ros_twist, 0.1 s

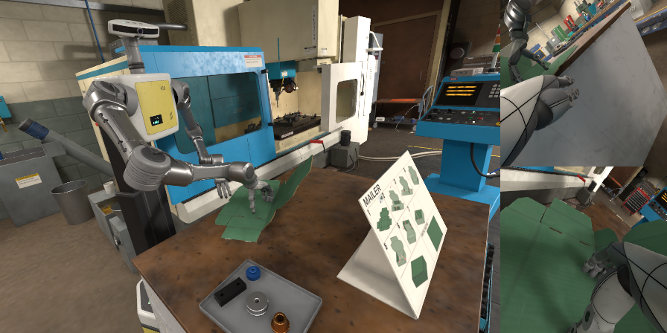R 567 -26 867, 1 1 -100, 31 95 1, 90, tips 10 -2 133, 25 104 135, 7 103 134, -11 105 131. L 288 150 783, 16 -23 -96, -54 79 -28, 38, tips 30 -104 101, 28 -151 109, 5 -165 111, -19 -156 106. Base. Camera 867 -887 1404, -33 87 -36, 94 32 -9

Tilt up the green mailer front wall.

right_twist: {linear: {x: 0.000, y: 0.000, z: 0.000}, angular: {x: 0.00, y: 0.00, z: 0.00}}
right_gripper: {position: 0.090}
right_thumb: {thumb_x: 0.000, thumb_y: 0.000, thumb_z: 0.000}
right_index: {index_x: 0.000, index_y: 0.000, index_z: 0.000}
right_middle: {middle_x: 0.000, middle_y: 0.000, middle_z: 0.000}
right_ring: {ring_x: 0.000, ring_y: 0.000, ring_z: 0.000}
left_twist: {linear: {x: 0.010, y: -0.011, z: -0.004}, angular: {x: 0.00, y: 0.00, z: 0.00}}
left_gripper: {position: 0.038}
left_thumb: {thumb_x: 0.000, thumb_y: 0.000, thumb_z: 0.000}
left_index: {index_x: 0.000, index_y: 0.000, index_z: 0.000}
left_middle: {middle_x: 0.000, middle_y: 0.000, middle_z: 0.000}
left_ring: {ring_x: 0.000, ring_y: 0.000, ring_z: 0.000}
cmd_vel: {linear: {x: 0.000, y: 0.000}, angular: {z: 0.00}}
